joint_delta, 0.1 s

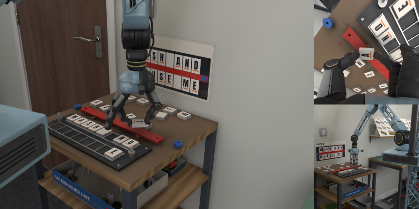R joints 28 42 25 118 -39 28 -94, 627 -79 68, 1 -2 -100, -51 86 -2, 38, tips 0 -32 176, 30 99 174, 0 29 177, -30 99 175. Torso joints 553. Base. Camera -215 -483 524, 85 34 -40, 38 -92 2

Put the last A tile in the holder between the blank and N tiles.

R511494542550422489365485t500515496i500495502m500480494r500497501 B500500500
